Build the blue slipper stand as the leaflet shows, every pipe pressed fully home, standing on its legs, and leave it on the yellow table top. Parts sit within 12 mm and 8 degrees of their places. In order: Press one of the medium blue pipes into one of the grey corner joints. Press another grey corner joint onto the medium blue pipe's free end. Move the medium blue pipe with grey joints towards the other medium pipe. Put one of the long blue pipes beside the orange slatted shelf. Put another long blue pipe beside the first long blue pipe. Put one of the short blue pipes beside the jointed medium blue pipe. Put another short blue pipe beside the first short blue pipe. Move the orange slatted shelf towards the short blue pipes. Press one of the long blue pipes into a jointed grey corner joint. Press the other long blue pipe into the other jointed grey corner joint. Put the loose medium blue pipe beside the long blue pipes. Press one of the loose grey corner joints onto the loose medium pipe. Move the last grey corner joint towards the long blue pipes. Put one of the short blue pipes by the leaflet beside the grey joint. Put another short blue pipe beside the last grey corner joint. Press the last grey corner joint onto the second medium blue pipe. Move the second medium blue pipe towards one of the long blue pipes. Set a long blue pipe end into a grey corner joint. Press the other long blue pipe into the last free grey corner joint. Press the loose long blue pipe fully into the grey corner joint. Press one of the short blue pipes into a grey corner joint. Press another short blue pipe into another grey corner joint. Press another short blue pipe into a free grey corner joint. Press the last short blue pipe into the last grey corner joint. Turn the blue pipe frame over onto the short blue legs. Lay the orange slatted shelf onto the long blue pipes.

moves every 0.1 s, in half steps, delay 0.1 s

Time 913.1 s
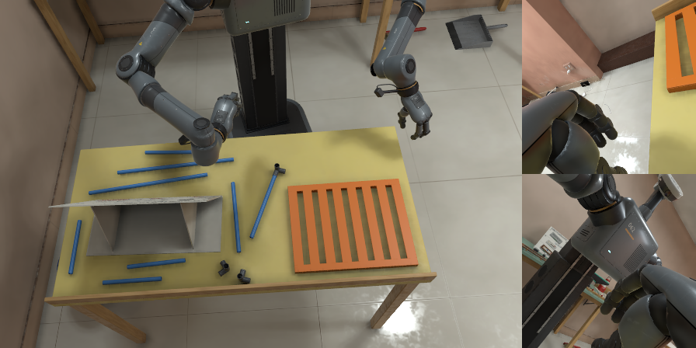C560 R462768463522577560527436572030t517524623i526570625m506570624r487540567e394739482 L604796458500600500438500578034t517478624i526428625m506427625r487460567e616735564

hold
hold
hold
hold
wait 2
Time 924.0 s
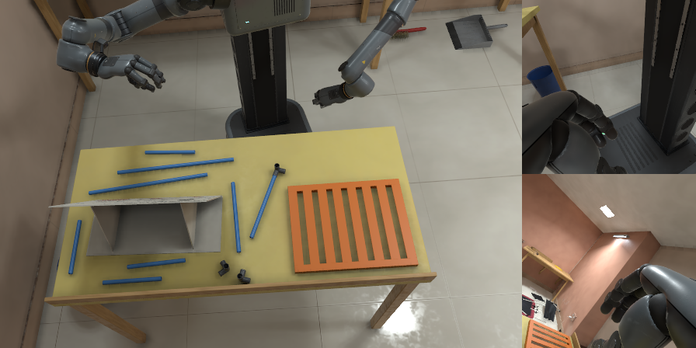C560 R417716447565572475567430474031t517523623i526571625m506571624r487540567e371743539 L546837529502589546599492512034t517478624i526428625m506427625r487460567e614742564

R467476492499536499500
R467476492500536500500
R468476490500536500500e499488537
R473478492499532499500e499486534
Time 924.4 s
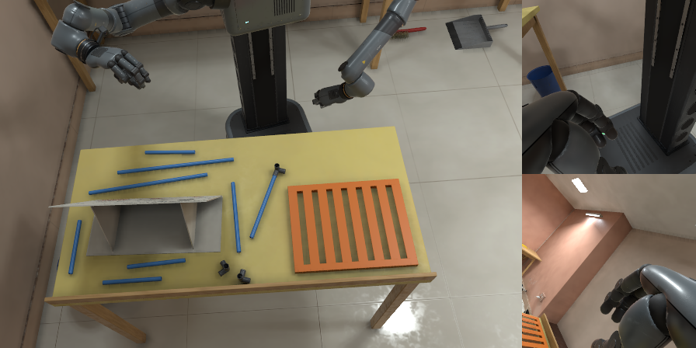C560 R410711445556572458557430457031t517523623i526571625m506571624r487540567e372742547 L546837529502589546599492512034t517478624i526428625m506427625r487460567e614742564

R476482494499526499500
R483486495499520499500
R490492496499512499500
R494496497500506500500
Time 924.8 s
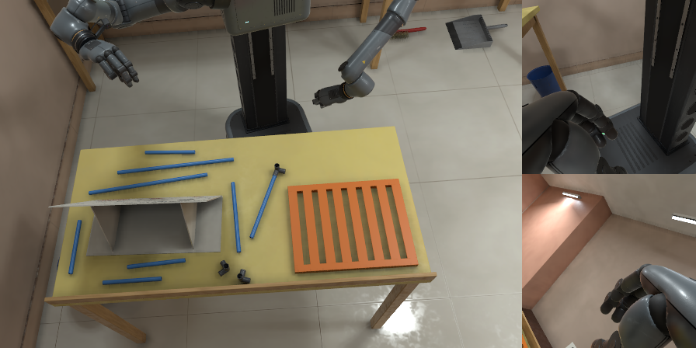C560 R405708443549571449550429450031t517523623i526571625m506571624r487540567e372741551 L546837529502589546599492512034t517478624i526428625m506427625r487460567e614742564

hold
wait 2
R501502501 L500502500
R501508501e500508500 L500506500e503504494
R500516500e500516500 L500516500e503512494
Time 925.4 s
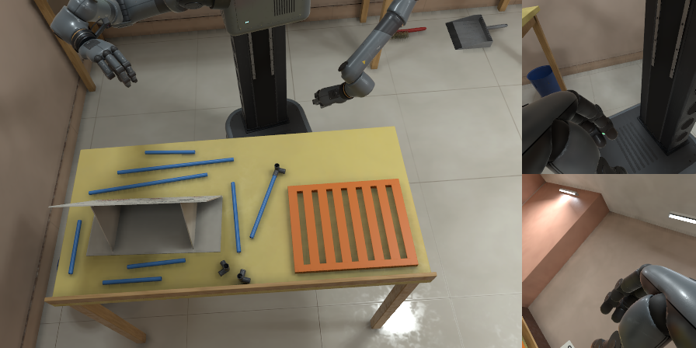C560 R405708443549571449549429449031t517523623i526571625m506571624r487540567e372742552 L546837529502589546599492512034t517478624i526428625m506427625r487460567e614742563

R501524499e500524500 L500524500e501522499
R501532499e500532500 L500530500e500532500
R500540500e500540500 L500538500e500540500
R500546500e501544501 L500546500e499546499
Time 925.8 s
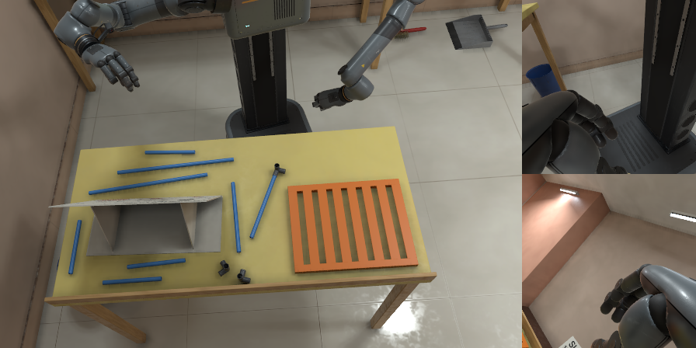C560 R405714443549571449549429449031t517523623i526571625m506571624r487540567e372748552 L546843529502589546599492512034t517478624i526428625m506427625r487460567e614749563

R500552500e503546503 L500552500e496550499
R500546500e501544501 L500548500e499546499
R500542500e500542500 L500544500e500542500
R500540500e500542500 L500540500e500542500
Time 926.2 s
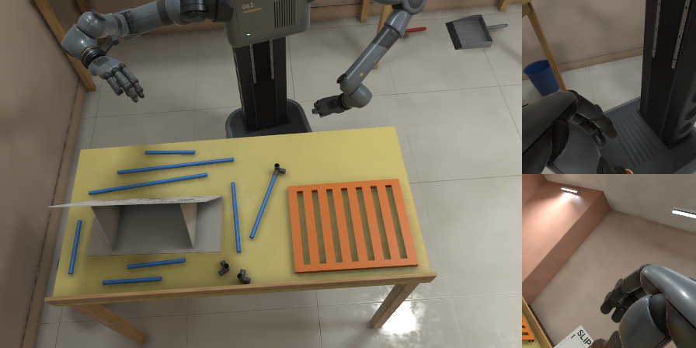C560 R405724443549571449549429449031t517523623i526571625m506571624r487540567e372758552 L546854529502589546599491512034t517478624i526428625m506427625r487460567e614759563

R500542500e500542500 L500540500e500542500
R500542500e500542500 L500542500e500542500
R500542500e501542501 L500544500e500542500
R500540500e500540500 L500540500e500540500
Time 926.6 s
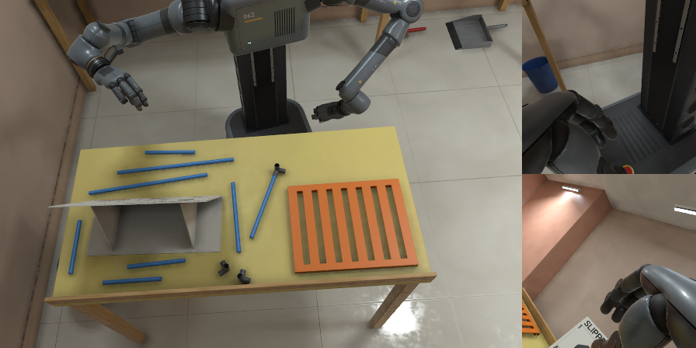C560 R405734443549571449549429449031t517523623i526571625m506571624r487540567e372767552 L546863529502589546599491512034t517478624i526428625m506427625r487460567e614768563

R500538500e500540500 L500538500e500540500
R500536500e500538500 L500536500e500538500
R500538500e500538500 L500538500e500538500
R500538500e500538500 L500538500e500538500
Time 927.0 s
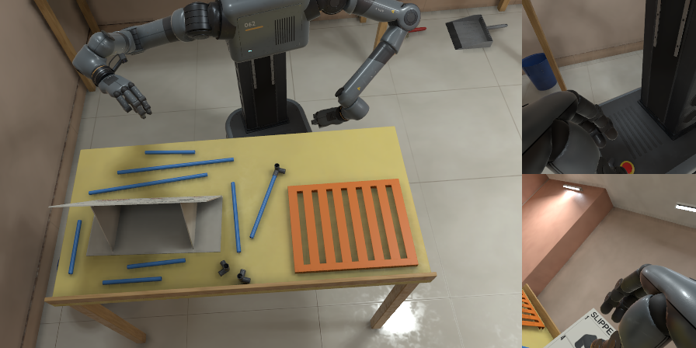C560 R405742443549571449549429449031t517523623i526571625m506571624r487540567e372776552 L546871529502589546599491512034t517478624i526428625m506427625r487460567e614776563

R500538500e500540500 L500538500e500540500
R500538500e500540500 L500538500e500540500
R500538500e499540501 L500538500e500540500
R500540500e499540501 L500542500e500540500
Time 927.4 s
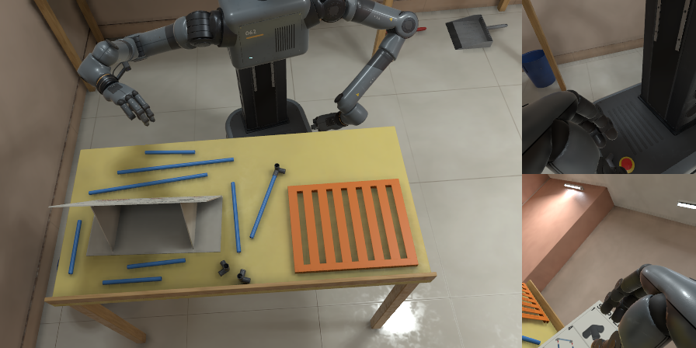C560 R405751443549571449549429449031t517523623i526571625m506571624r487540567e372784552 L546880529502589546599492512034t517478624i526428625m506427625r487460567e614785563

R500540500e500540500 L500540500e501540499
R500542500e500542500 L500540500e500540500
R500542500e501542501 L500542500e500542500
R500542500e501542501 L500542500e500542500
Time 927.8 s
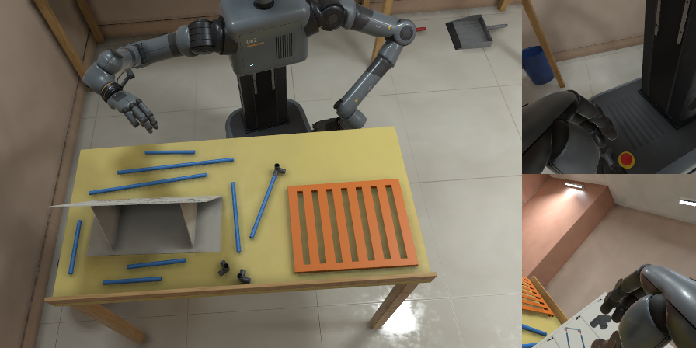C560 R405760443549571449549429449031t517523623i526571625m506571624r487540567e372793552 L546889529502589546599491512034t517478624i526428625m506427625r487460567e614794563

R501540501e500540500 L500540500e500540500
R500538500e500540500 L500538500e500540500
R499540501e500540500 L500540500e500540500
R500540500e500540500 L500540500e500540500
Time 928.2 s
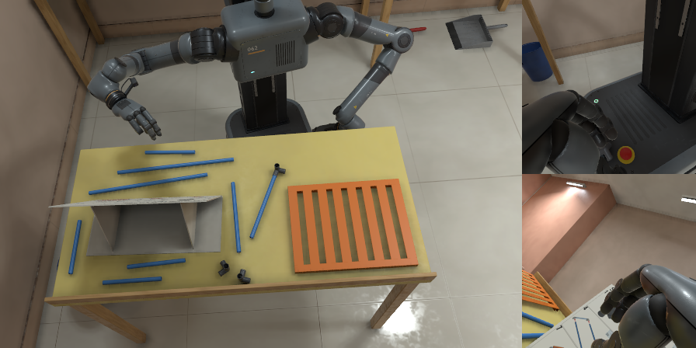C560 R405768443549571449549429449031t517523623i526571625m506571624r487540567e372802552 L546897529502589546599492512034t517478624i526428625m506427625r487460567e614803563

R500540500e500540500 L500540500e500540500
R500536500e500538500 L500538500e500538500
R500536500e500538500 L500536500e500538500
R500534500e499536499 L500534500e501536501
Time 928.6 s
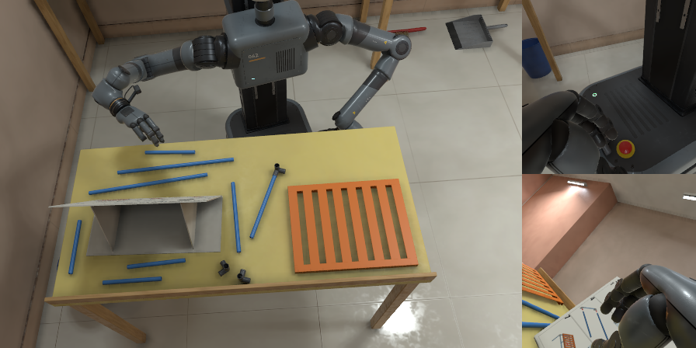C560 R405777443549571449549429449031t517523623i526571625m506571624r487540567e372810552 L546906529502589546599492512034t517478624i526428625m506427625r487460567e614811563

R500530500e497534497 L500528500e504532501
R500520500e497526497 L500520500e504524501
R500512500 L500512500
hold
